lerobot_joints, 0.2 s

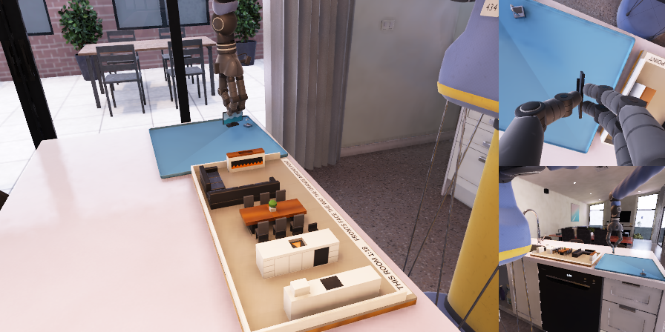R joints 111 54 -122 104 -76 9 31, 725 -428 160, -4 -3 -100, -28 96 -1, 0, tips 0 -12 176, 15 10 178, -15 10 178. Torso joints 845. Base. Camera 991 678 515, -25 -86 -45, -96 29 -3
{"j1.pos": 111.0, "j2.pos": 53.6, "j3.pos": -121.9, "j4.pos": 104.0, "j5.pos": -75.7, "j6.pos": 8.9, "j7.pos": 31.4, "grip.pos": 0, "thumb_x.pos": 0.0, "thumb_y.pos": -11.8, "thumb_z.pos": 176.0, "index_x.pos": 15.2, "index_y.pos": 10.4, "index_z.pos": 177.9, "middle_x.pos": -15.2, "middle_y.pos": 10.2, "middle_z.pos": 177.8, "t1.pos": 844.8, "forward.pos": 0.0, "left.pos": 0.0, "turn_left.pos": 0.0}

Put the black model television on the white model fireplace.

{"j1.pos": 109.8, "j2.pos": 49.9, "j3.pos": -120.1, "j4.pos": 105.3, "j5.pos": -75.2, "j6.pos": 9.3, "j7.pos": 41.5, "grip.pos": 0, "thumb_x.pos": 0.0, "thumb_y.pos": -1.1, "thumb_z.pos": 170.9, "index_x.pos": 15.2, "index_y.pos": 1.6, "index_z.pos": 174.9, "middle_x.pos": -15.2, "middle_y.pos": 1.6, "middle_z.pos": 173.7, "t1.pos": 844.7, "forward.pos": 0.0, "left.pos": 0.0, "turn_left.pos": 0.0}
